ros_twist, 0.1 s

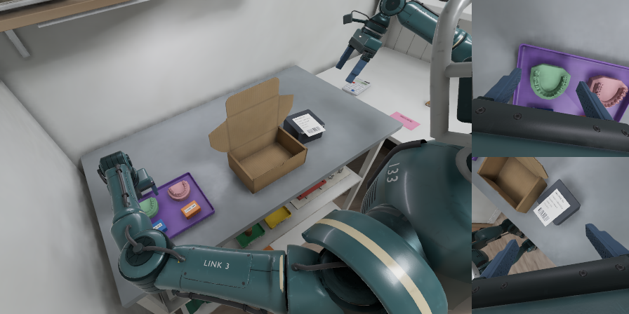R 494 -304 278, 13 41 -90, 80 -58 -15, 110. L 597 450 60, 18 0 -98, -1 -100 0, 91. Base. Camera 43 389 717, 59 -32 -74, -55 -83 -7

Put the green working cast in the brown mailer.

right_twist: {linear: {x: 0.000, y: 0.000, z: 0.000}, angular: {x: 0.00, y: 0.00, z: 0.00}}
right_gripper: {position: 0.110}
left_twist: {linear: {x: -0.010, y: -0.010, z: -0.079}, angular: {x: 0.00, y: 0.00, z: 0.00}}
left_gripper: {position: 0.091}
cmd_vel: {linear: {x: 0.000, y: 0.000}, angular: {z: 0.00}}
